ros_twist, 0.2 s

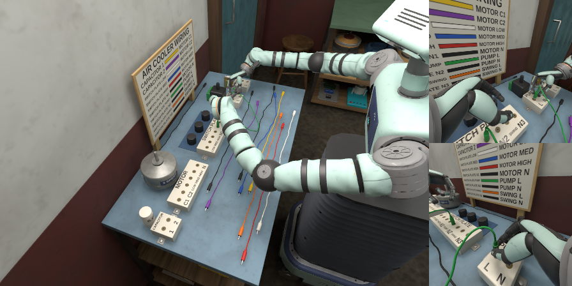R 642 -273 828, -20 68 -70, 96 27 -1, 0, tips 13 33 103, 14 52 105, 6 37 53. L 635 -95 901, -21 -69 -69, -96 29 0, 12, tips 13 -22 104, 13 -57 105, 5 -37 63. Base. Camera 362 707 1581, 25 -63 -74, -94 -35 -2

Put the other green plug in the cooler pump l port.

right_twist: {linear: {x: 0.000, y: 0.000, z: 0.000}, angular: {x: 0.00, y: 0.00, z: 0.00}}
right_gripper: {position: 0.000}
right_thumb: {thumb_x: 0.000, thumb_y: 0.000, thumb_z: 0.000}
right_index: {index_x: 0.000, index_y: 0.000, index_z: 0.000}
right_middle: {middle_x: 0.000, middle_y: 0.000, middle_z: 0.000}
left_twist: {linear: {x: 0.000, y: 0.000, z: 0.000}, angular: {x: 0.00, y: 0.00, z: 0.00}}
left_gripper: {position: 0.012}
left_thumb: {thumb_x: 0.000, thumb_y: 0.000, thumb_z: 0.000}
left_index: {index_x: 0.000, index_y: 0.000, index_z: 0.000}
left_middle: {middle_x: 0.000, middle_y: 0.000, middle_z: 0.000}
cmd_vel: {linear: {x: 0.000, y: 0.000}, angular: {z: 0.00}}
